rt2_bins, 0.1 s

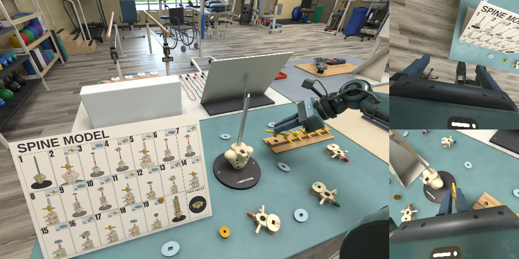R 478 -436 162, 45 55 -71, 77 -64 0, 12. L 361 298 380, 0 0 -100, 0 -100 0, 110. Base. Head -18 38. Camera 111 -27 525, 75 -24 -62, -31 -95 0

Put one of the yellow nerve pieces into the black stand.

0 123 134 130 128 128 143 255 128 128 128 128 128 128 0 128 128 128 128 128
